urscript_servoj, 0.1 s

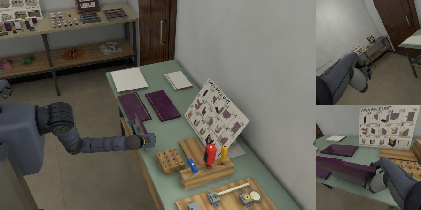R joints 25 -2 106 116 24 -84 -11, 230 -609 943, 64 5 -76, 8 -100 0, 20, tips 15 28 124, 23 63 125, 6 64 125, -10 40 66, -21 39 60. L joints 39 22 -40 136 10 -92 47, 498 50 1183, 43 -22 -88, -87 14 -47, 0, tips 21 -44 80, 17 -48 124, 6 -43 74, -10 -40 66, -22 -39 60. Torso joints 817. Base. Camera -871 -386 2086, 75 -20 -63, -25 -97 1
servoj([0.4326, -0.0263, 1.8519, 2.0231, 0.4186, -1.4686, -0.1836]) # right
rq_move(201) # right
set_thumb([0.015, 0.028, 0.124]) # right
set_index([0.023, 0.063, 0.125]) # right
set_middle([0.006, 0.064, 0.125]) # right
set_ring([-0.010, 0.040, 0.066]) # right
set_little([-0.021, 0.039, 0.060]) # right
servoj([0.6754, 0.3854, -0.6965, 2.3770, 0.1699, -1.6081, 0.8211]) # left
rq_move(255) # left
set_thumb([0.021, -0.044, 0.080]) # left
set_index([0.017, -0.048, 0.124]) # left
set_middle([0.006, -0.043, 0.074]) # left
set_ring([-0.010, -0.040, 0.066]) # left
set_little([-0.022, -0.039, 0.060]) # left
set_torso([0.817])
set_base([0.000, 0.000, 0.0000])

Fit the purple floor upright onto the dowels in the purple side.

rq_move(219) # right
set_thumb([0.015, 0.032, 0.124]) # right
set_index([0.023, 0.058, 0.125]) # right
set_middle([0.006, 0.060, 0.125]) # right
set_ring([-0.010, 0.040, 0.065]) # right
set_index([0.017, -0.049, 0.125]) # left
set_ring([-0.010, -0.040, 0.067]) # left
set_base([0.000, 0.000, 0.0001])
